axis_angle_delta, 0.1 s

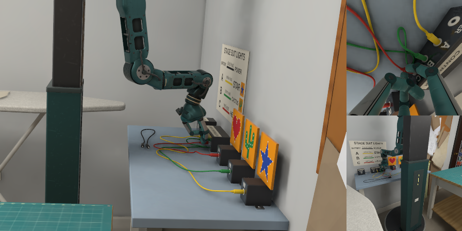R 392 92 36, 36 -2 -93, 93 -6 36, 19, tips 0 29 104, 11 6 150, -10 6 149. Base. Camera -31 -1554 491, 18 96 -21, 98 -17 7

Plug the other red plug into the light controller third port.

position: 0.0 0.0 0.0; gripper: 2.8; thumb: 0.0 0.1 0.2; index: 0.8 0.4 -0.1; middle: -0.8 0.4 -0.1
base: 0.0 0.0 0.0
